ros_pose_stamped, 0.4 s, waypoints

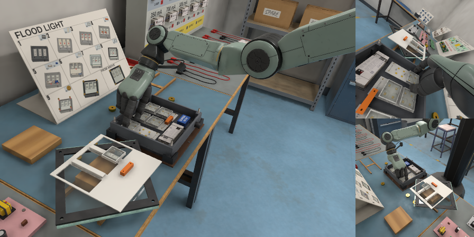R 712 119 44, 0 5 -100, -6 100 5, 17, tips 20 48 148, 28 116 151, 8 52 90, -13 48 80. Base. Camera 219 691 576, 42 -71 -57, -81 -58 13
pose: {position: {x: 0.7122, y: 0.1192, z: 0.0441}, orientation: {x: 0.029, y: -0.999, z: -0.025, w: 0.001}}
gripper: {position: 0.0169}
thumb: {thumb_x: 0.0202, thumb_y: 0.0481, thumb_z: 0.1484}
index: {index_x: 0.0281, index_y: 0.1158, index_z: 0.1514}
middle: {middle_x: 0.0078, middle_y: 0.0523, middle_z: 0.0896}
ring: {ring_x: -0.0134, ring_y: 0.0484, ring_z: 0.0799}
base: {forward: 0.0000, left: 0.0000, turn_left: 0.000}

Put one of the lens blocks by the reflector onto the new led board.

pose: {position: {x: 0.7122, y: 0.1173, z: 0.0431}, orientation: {x: 0.029, y: -0.999, z: -0.025, w: 0.001}}
gripper: {position: 0.0157}
thumb: {thumb_x: 0.0206, thumb_y: 0.0520, thumb_z: 0.1475}
index: {index_x: 0.0281, index_y: 0.1187, index_z: 0.1504}
middle: {middle_x: 0.0077, middle_y: 0.0527, middle_z: 0.0894}
ring: {ring_x: -0.0134, ring_y: 0.0484, ring_z: 0.0794}
base: {forward: 0.0000, left: 0.0000, turn_left: -0.001}
